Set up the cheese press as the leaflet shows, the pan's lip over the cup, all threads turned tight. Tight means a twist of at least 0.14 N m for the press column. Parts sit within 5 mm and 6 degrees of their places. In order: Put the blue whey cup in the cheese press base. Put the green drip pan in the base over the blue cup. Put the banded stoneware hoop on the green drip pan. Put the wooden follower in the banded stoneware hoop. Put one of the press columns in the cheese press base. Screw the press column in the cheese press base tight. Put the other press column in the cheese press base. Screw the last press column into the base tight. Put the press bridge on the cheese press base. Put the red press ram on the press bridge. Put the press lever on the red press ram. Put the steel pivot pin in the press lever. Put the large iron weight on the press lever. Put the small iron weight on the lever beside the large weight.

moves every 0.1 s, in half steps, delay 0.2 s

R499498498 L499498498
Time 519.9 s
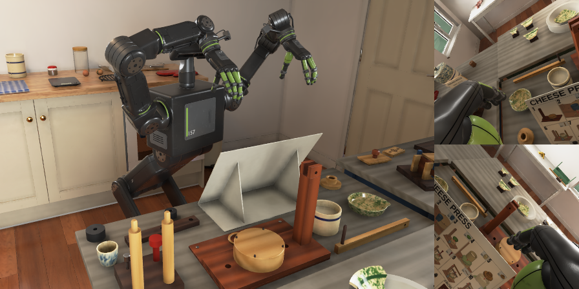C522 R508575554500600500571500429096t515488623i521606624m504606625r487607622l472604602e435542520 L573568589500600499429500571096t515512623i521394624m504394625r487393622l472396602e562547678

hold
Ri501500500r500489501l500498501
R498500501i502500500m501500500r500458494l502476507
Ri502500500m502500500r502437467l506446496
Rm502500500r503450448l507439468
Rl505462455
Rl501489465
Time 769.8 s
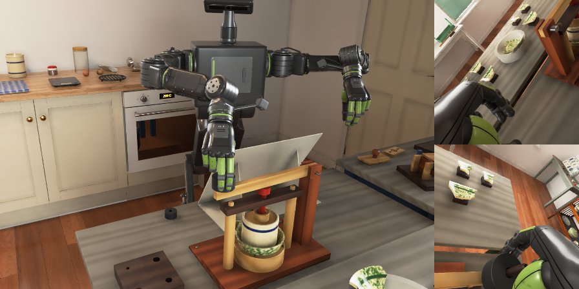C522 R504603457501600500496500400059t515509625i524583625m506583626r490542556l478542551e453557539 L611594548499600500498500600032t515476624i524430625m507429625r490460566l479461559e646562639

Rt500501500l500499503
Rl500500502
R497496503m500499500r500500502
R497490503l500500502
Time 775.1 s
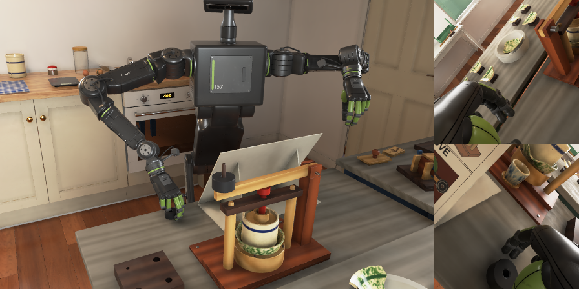C522 R465672530501600499567499426062t515508625i524585625m506585625r490540566l479539559e392582578 L611594548500600500498500600032t515476624i524430625m507429625r490460566l479461559e646562639

hold
Rt500504500i500495500m500495500
hold
Ri500495500m500495500
Rt500504500i500495500m500495500
Ri500495500m500495500
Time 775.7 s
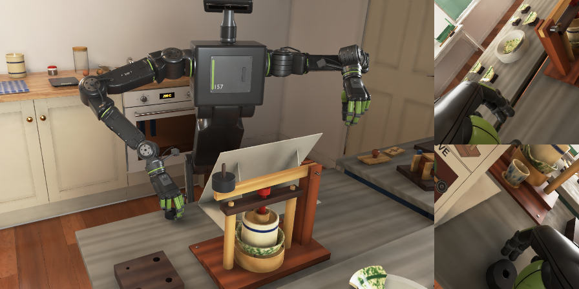C522 R465672530501600499567499426054t515512625i524580625m506581625r490540566l479539559e393582578 L611594548500600500498500600032t515476624i524430625m507429625r490460566l479461559e646562639

Rt500504500i500495500m500495500
Rt500504500i500495500m500495500
Rt500504500i500495500m500495500
Rt500505500i500495500m500495500
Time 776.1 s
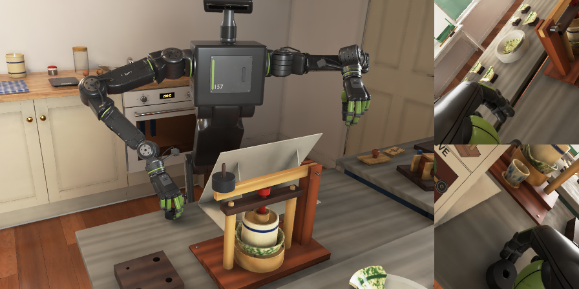C522 R465672530501600499567499426043t515516625i524574625m506574625r490540566l479539559e392582578 L611594548500600500498500600032t515476624i524430625m507429625r490460566l479461559e646562639

Rt500505500i500495500m500494500
Rt500501500i500499500m500499500
Rt500509498i500497499m500497498r500500499
Rt501517496i499493498m500494497r500500497l501500498
Rt501522495i499490498m500490497
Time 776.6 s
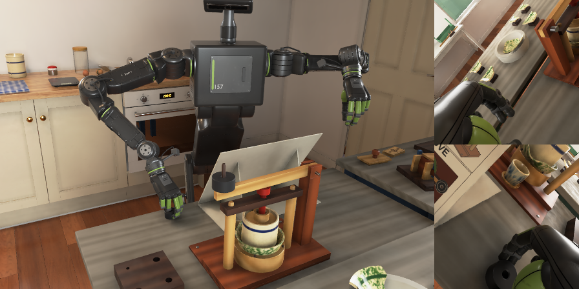C522 R465672530501600499567499426037t515519625i524570626m506571626r490540566l479539559e392582578 L611594548500600500498500600032t515476624i524430625m507429625r490460566l479461559e646562639

R500494500t501520496r500500497l501501497
R502486499t502520496i499489498m499489497r500500497
R504470493t502520495r500500497l500500497
R508448485500504500500r500500497l500500498
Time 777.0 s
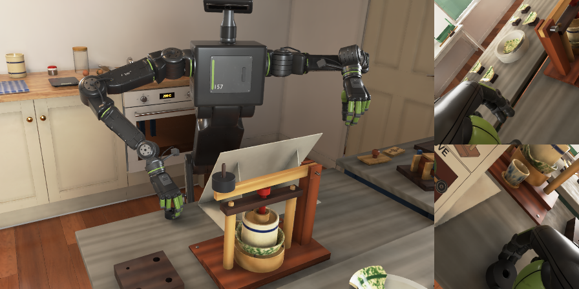C522 R465672530501600499567499426035t515521624i524570626m507571626r490540563l479539557e392582578 L611594548500600500498500600032t515476624i524430625m507429625r490460566l479461559e646562639

R515426474500508500500
R520408463500510500500i498490497r500501497l500501498
R524396455500512500500e508462477
R527392452502512499500
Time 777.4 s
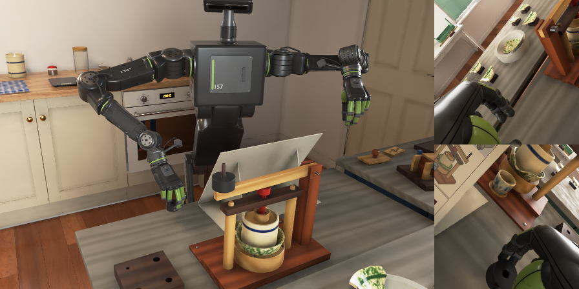C522 R467660525501600499564499423034t516521624i524569626m506570625r490540560l479540554e392578578 L611594548500600500498500600032t515476624i524430625m507429625r490460566l479461559e646562639

R527390452502512499500r499501498l500501498
R527390450500514500500
R525392451499514498500
R525392453499512498500t501520495r500502499l500501500
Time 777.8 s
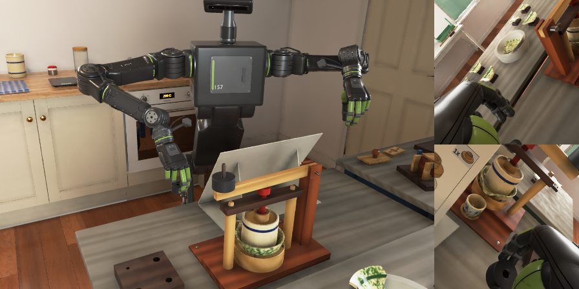C522 R473636515501600500557500418034t516521624i524569625m505570625r490541557l478541552e394570573 L611594548500600500498500600032t515476624i524430625m507429625r490460566l479461559e646562639

R525390453500512500500
R527390452500514500500e538456459
R528394449500514500500
R528398448500512500500
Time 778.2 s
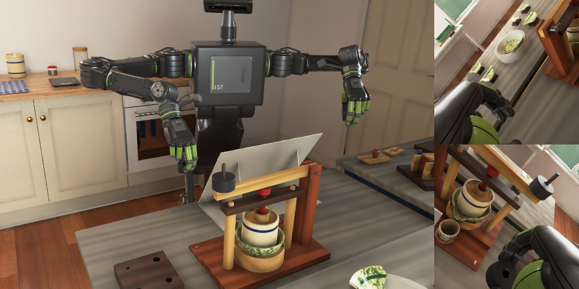C522 R479610502501600500547500412034t516521624i524569625m505570625r490543556l478542551e401561563 L611594548500600500497500600032t515476624i524430625m507429625r490460566l479461559e646562639

R532406442500512500500
R538420432500514500500
R542438420500514500500
R548452410500512500500
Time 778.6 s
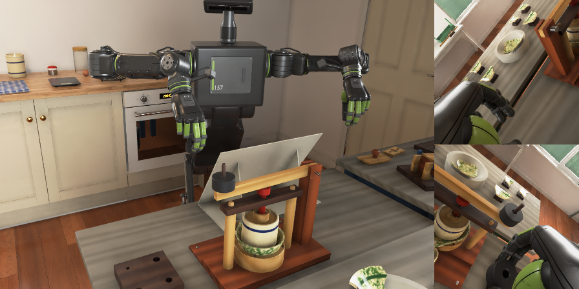C522 R485592491501600501540500408034t516521624i524569625m505570625r490543556l478542551e410554556 L611594548500600500497500600032t515476624i524430625m507429625r490460566l479461559e646562639

R551460407498512499500
R549464408498514499500
R542476418498514501500
R535492435498512501500t500520495m501490496
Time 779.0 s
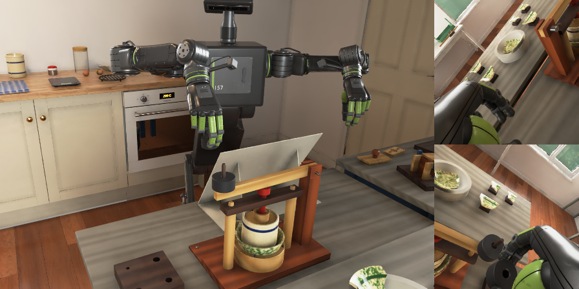C522 R497582471502600501530501405034t516521624i524569625m505570625r490543556l478542551e430549545 L611594548500600500498500600032t515476624i524430625m507429625r490460566l479461559e646562639

R522506456498508501500
R508514477498506501500
R499512490
R495506497
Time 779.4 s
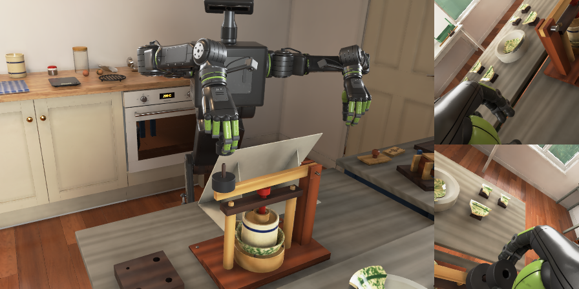C522 R504581458502600502523501403034t515521624i524569625m506570625r490543556l478542551e450547540 L611594548499600500497500600032t515476624i524430625m507429625r490460566l479461559e646562639

R496500501
hold
hold
R499498502
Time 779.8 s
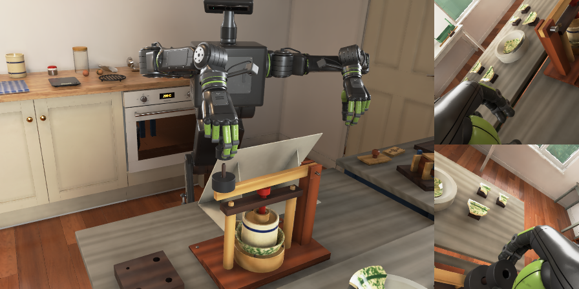C522 R504583457502600501522501402034t515521624i524569625m506570625r490543556l478542551e452548540 L611594548500600500498500600032t515476624i524430625m507429625r490460566l479461559e646562639

R497502503
R496506501498500501500
R496506501
R496506501498500499500
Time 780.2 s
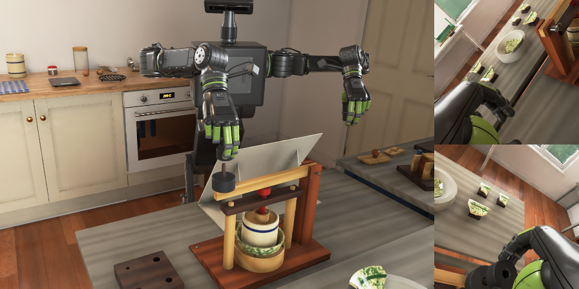C522 R504583456501600501522500402034t515521624i524569625m506570625r490543556l478542551e452549540 L611594548499600500497500600032t515476624i524430625m507429625r490460566l479461559e646562639

R496506501
R496506501
R499506502
R497504503
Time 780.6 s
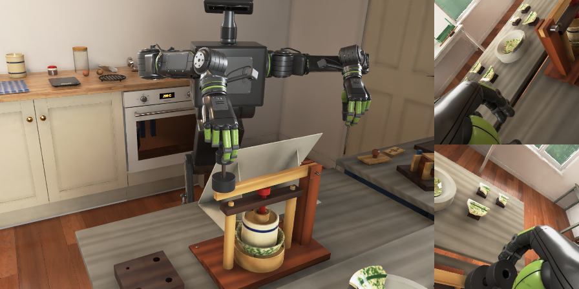C522 R504586456502600500522499402034t515521624i524569625m506570625r490543556l478542551e451550540 L611594548499600500498500600032t515476624i524430625m507429625r490460566l479461559e646562639

R497502503
R497502503
R499502502
R497502503
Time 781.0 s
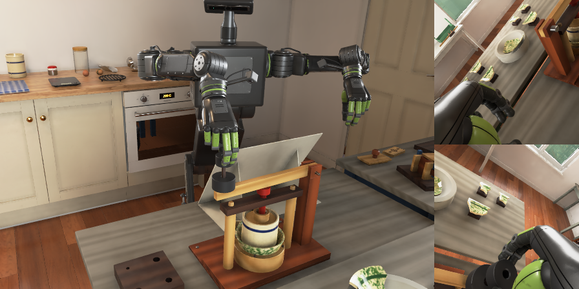C522 R504587456502600500522499402034t515521624i524569625m506570625r490543556l478542551e451551540 L611594548499600500498500600032t515476624i524430625m507429625r490460566l479461559e646562639

R497504503t502521495
R497508503
R499508502
R497508503
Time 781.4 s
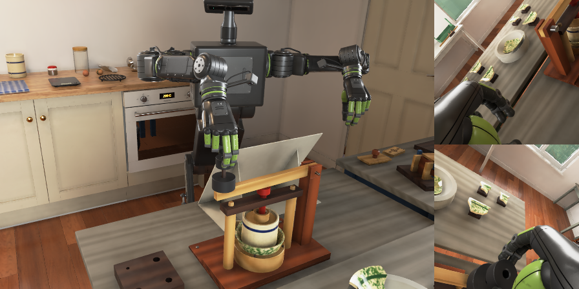C522 R504589456502600500522499402034t515521624i524569625m506570625r490543556l478542551e450551540 L611594548499600500498500600032t515476624i524430625m507429625r490460566l479461559e646562639

R497506503
R497506503
R497506503
R497508503
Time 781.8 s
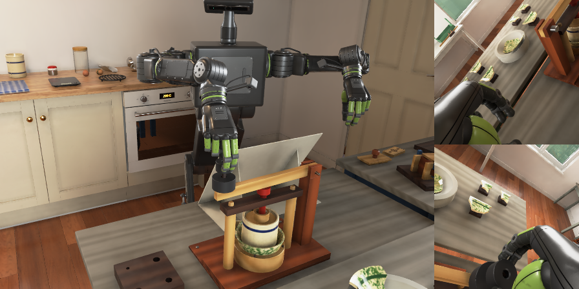C522 R504591456502600500522499402034t515521624i524569625m506570625r490543556l478542551e450553540 L611594548499600500498500600032t515476624i524430625m507429625r490460566l479461559e646562639

R499508502498500501500
R499508502
R497506503
R497506503
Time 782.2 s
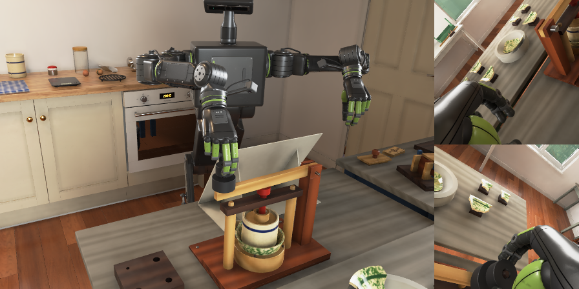C522 R504594456501600499522499402034t515521624i524569625m506570625r490543556l478542551e449554539 L611594548499600500498500600032t515476624i524430625m507429625r490460566l479461559e646562639

R499506502
hold
R497498503
hold
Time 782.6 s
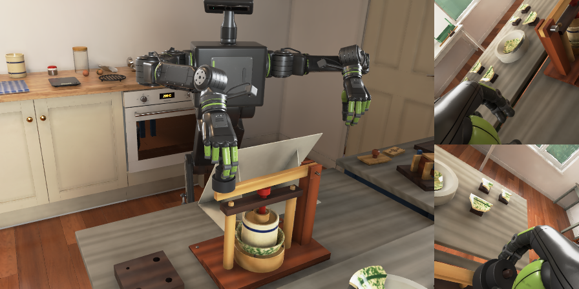C522 R504596456501600499522499402034t515521624i524569625m506570625r490543556l478542551e449555539 L611594548499600500498500600032t515476624i524430625m507429625r490460566l479461559e646562639

hold
R499500502t502516497i498492498m500492498
Rt500505499i499497499m500497499
Rt500499500i500501500m500501500
Rt500497500i500503500m500503500
Rt500495500i500505500m500505500
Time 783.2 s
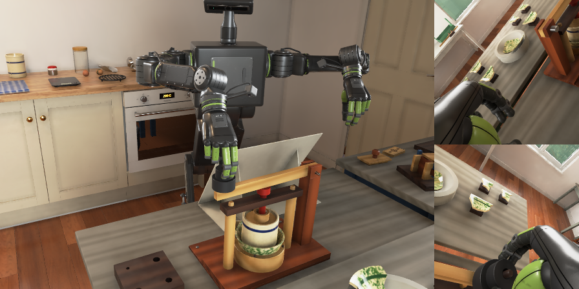C522 R504596456502600499522499402036t515519624i524570625m506570625r490543556l478542551e449555539 L611594548499600500498500600032t515476624i524430625m507429625r490460566l479461559e646562639

Rt500490500i500513500m500512500r500498504l501498503
Rt500493500i500510500m500510500r500499503l500499503
Rt500497500m500506500r500498506l501498505
Rm500501500l500499503
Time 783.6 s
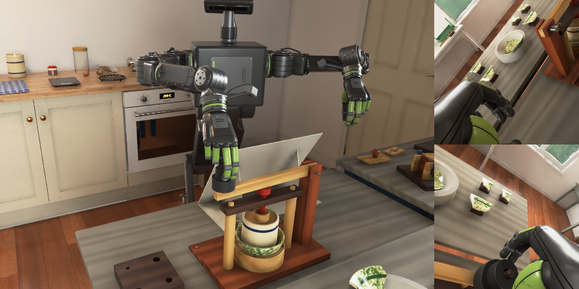C522 R504596456501600499522499402053t515512624i524579625m506580626r490542558l478541553e449555539 L611594548499600500498500600032t515476624i524430625m507429625r490460566l479461559e646562639

Rr500500504
Rr500500502l500500502
Rr500500502
R497496503r500500502
R497488503r500500502l501500502
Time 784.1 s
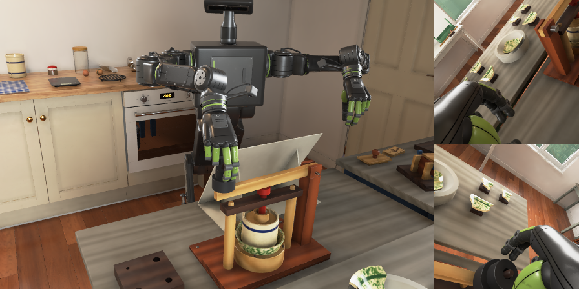C522 R504596456501600499522499402057t515511624i524582625m506583625r490541564l478540557e449555539 L611594548499600500498500600032t515476624i524430625m507429625r490460566l479461559e646562639

R493478504r500499501
R485462511r500499501
R472444519
R452426529
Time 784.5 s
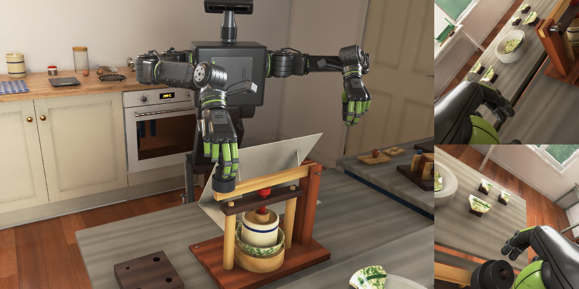C522 R503592457501600499522499402057t515511624i524582625m506583625r490540566l479539559e448553540 L611594548499600500498500600032t515476624i524430625m507429625r490460566l479461559e646562639

R438420538
R435420539
R440428537502500499500
R454448529
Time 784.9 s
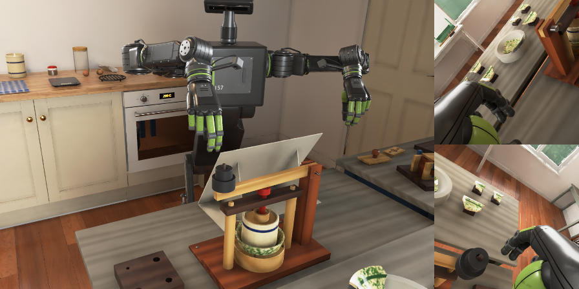C522 R491575464502600498522498402057t515511624i524582625m506583625r490540566l479539560e435545544 L611594548499600500498500600032t515476624i524430625m507429625r490460566l479461559e646562639

R470468520
R486484509
R495492504
hold
